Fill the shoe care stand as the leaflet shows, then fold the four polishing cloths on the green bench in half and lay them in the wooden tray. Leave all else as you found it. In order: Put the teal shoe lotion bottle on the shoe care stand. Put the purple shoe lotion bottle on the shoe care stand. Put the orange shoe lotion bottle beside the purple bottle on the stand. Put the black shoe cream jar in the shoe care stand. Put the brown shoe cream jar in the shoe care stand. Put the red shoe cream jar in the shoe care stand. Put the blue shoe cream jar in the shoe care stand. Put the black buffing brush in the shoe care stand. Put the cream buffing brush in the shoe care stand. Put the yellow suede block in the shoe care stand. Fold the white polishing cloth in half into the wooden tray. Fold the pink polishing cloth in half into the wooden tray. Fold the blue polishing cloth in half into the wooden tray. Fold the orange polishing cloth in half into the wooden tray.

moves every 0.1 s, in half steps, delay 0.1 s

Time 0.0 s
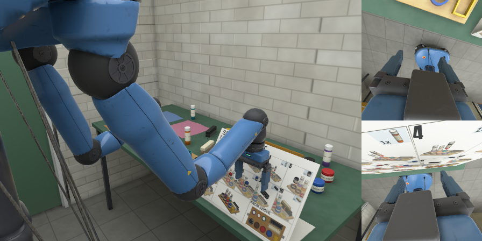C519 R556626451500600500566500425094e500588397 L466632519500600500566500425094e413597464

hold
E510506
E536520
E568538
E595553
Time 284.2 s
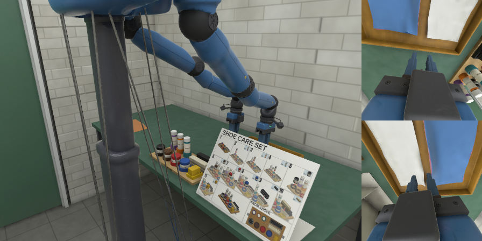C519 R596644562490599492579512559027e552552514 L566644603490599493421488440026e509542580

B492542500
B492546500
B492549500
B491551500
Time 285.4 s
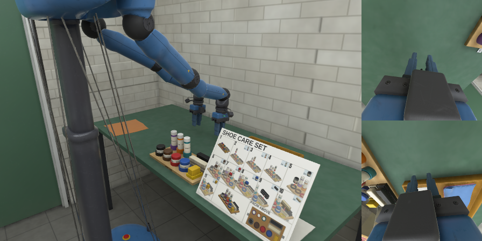C519 R544644610490599492580512559027e499552562 L514644650490599493421488440026e456542629

B490561500
B489561500
B489561500
B490560500
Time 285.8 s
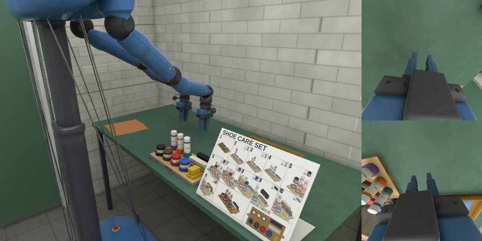C519 R523644628491599492580512559027e478552581 L493644669490599493421488441026e436542647

B490559500
B490558500
B490556500
B490554500
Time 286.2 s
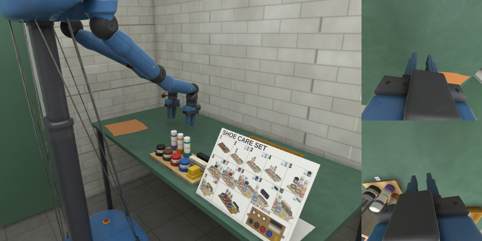C519 R504644646491599492580512559027e459552598 L474644687491599493421488441026e417542665

B491552500
B492550500
B492547500
B492544500
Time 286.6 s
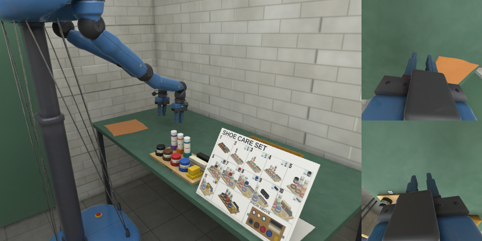C519 R487644662491599492580512559027e443552614 L457644702491599493421488441026e400542680

B493541500
B493538500
B494535499
B495531499
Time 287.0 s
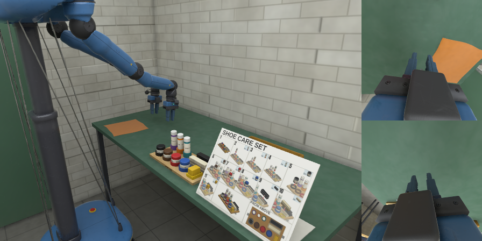C519 R473644674491599492580512559027e430552625 L443644714491599493421488441026e387542691

B496527500
B496523501
B496519500
B497515500
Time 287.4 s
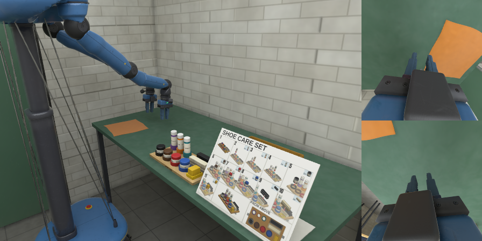C519 R465644682491599492580512559027e422552632 L435644722491599493420488441026e379542699

B498512500
B499507500
B499503500
hold
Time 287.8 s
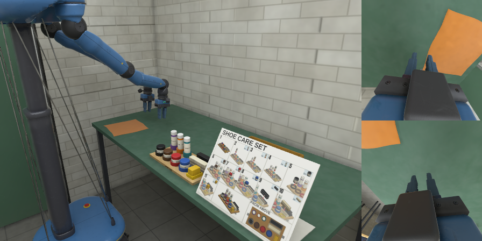C519 R462644685491599492580512559027e419552635 L431644725491599493420488441026e377542701

hold
hold
hold
hold
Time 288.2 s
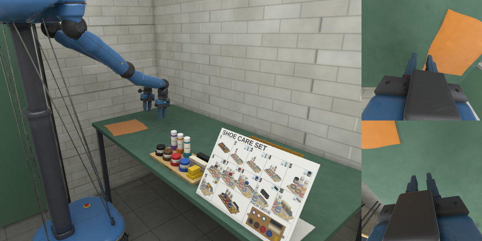C519 R462644684490599492580512559027e419552635 L432644725490599493420488441026e377542701

R492500500 L494502500e476538491
R483502498501500499504 L486502500501500499504
R467504496501502499500 L467504499501502499500
R452504495501504499509 L453504497501504499509
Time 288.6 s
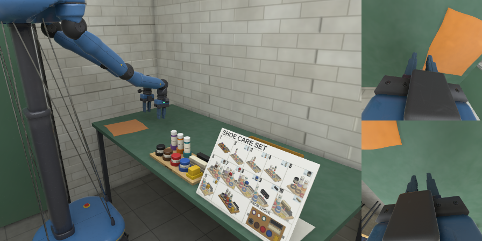C519 R459645684491599493580511559027e415558631 L430645725491599493420489441026e367555697

R436508494503504497500 L438508496503504497500
R422510492503504494506 L426512496503504494514
R416510492503504494500 L419512498503504494500
R415512493504504496505 L418512499503506497506
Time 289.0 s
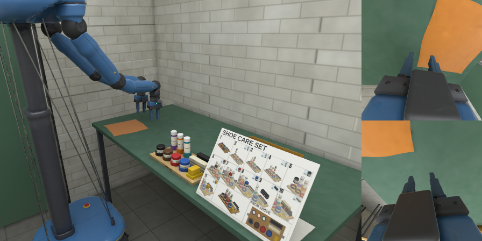C519 R445646683494600495582508557041e401570622 L416646725494600495418492443040e348571690

R416512492503506497500 L419512498503506497500
R416512492503506497505 L419512498503504497505
R418512493503504497500 L419512498504504496500
R418512493503504497506 L421514496504506496505
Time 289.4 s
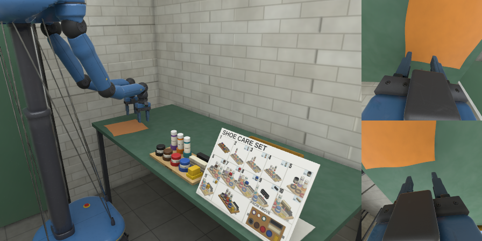C519 R428649682497600497584504554051e391576615 L400649724496600497416495446051e335577685

R422514492504504496500 L428516497503506497500
R432518493504504496500 L441518499501504496500
R452528495 L460528498
R473536499500502500500 L479536499
